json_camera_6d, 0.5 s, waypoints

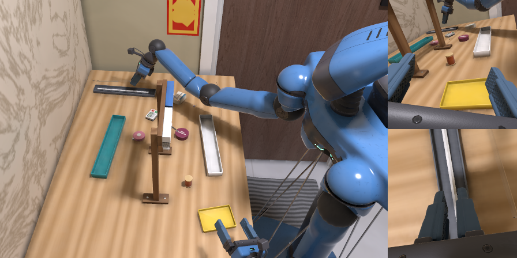R -285 -229 1737, -55 58 60, 5 -69 72, 16. L 119 299 1145, -37 -65 66, 82 9 56, 94. Camera 1138, 5 -71 -70
{"right": {"position": [-0.285, -0.229, 1.737], "rotation": [-0.833, -0.427, -0.351, 0.054, -0.695, 0.717], "gripper": 0.016}, "left": {"position": [0.119, 0.299, 1.145], "rotation": [0.429, -0.750, -0.503, 0.822, 0.095, 0.561], "gripper": 0.094}}

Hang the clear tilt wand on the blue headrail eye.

{"right": {"position": [-0.265, -0.252, 1.768], "rotation": [-0.749, -0.483, -0.454, 0.013, -0.695, 0.718], "gripper": 0.026}, "left": {"position": [0.119, 0.299, 1.145], "rotation": [0.430, -0.750, -0.503, 0.822, 0.095, 0.561], "gripper": 0.094}}
